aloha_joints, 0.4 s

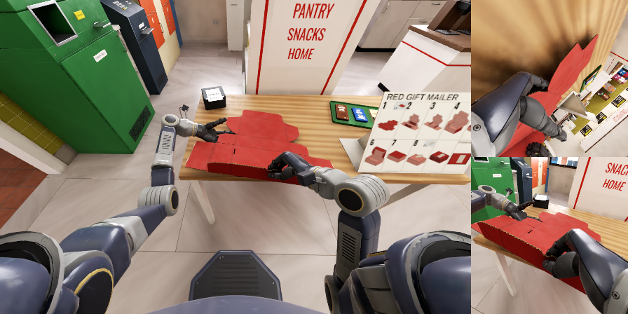R joints 85 14 -79 141 39 -88 26, 373 -114 917, 13 53 -84, 98 3 18, 0, tips 15 42 124, 19 54 125, 4 53 125, -12 50 121, -27 50 109. L joints 4 48 3 45 69 -90 79, 621 27 887, -4 -96 29, -23 29 93, 96, tips 15 12 123, 21 -103 125, 4 -106 125, -13 -107 122, -28 -104 102. Torso joints 490. Base. Head 0 52. Camera 108 -1 1344, 61 0 -79, 0 -100 0
[0.073, 0.838, 0.049, 0.789, 1.201, -1.579, 1.373, 1.00, 0.015, 0.012, 0.123, 0.021, -0.103, 0.125, 0.004, -0.106, 0.125, -0.013, -0.107, 0.122, -0.028, -0.104, 0.102, 1.491, 0.245, -1.385, 2.461, 0.686, -1.529, 0.453, 0.00, 0.015, 0.042, 0.124, 0.019, 0.054, 0.125, 0.004, 0.053, 0.125, -0.012, 0.050, 0.121, -0.027, 0.050, 0.109, 0.490, 0.000, 0.000, 0.000, -0.001, 0.908]

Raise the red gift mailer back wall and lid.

[0.073, 0.845, 0.058, 0.759, 1.222, -1.575, 1.301, 1.00, 0.015, 0.012, 0.123, 0.021, -0.109, 0.123, 0.004, -0.105, 0.125, -0.013, -0.106, 0.122, -0.028, -0.104, 0.103, 1.568, -0.227, -1.302, 2.435, 0.493, -1.673, -0.002, 0.00, 0.017, 0.073, 0.108, 0.020, 0.034, 0.116, 0.005, 0.044, 0.120, -0.012, 0.047, 0.119, -0.027, 0.050, 0.109, 0.490, 0.000, 0.000, 0.000, -0.004, 0.906]
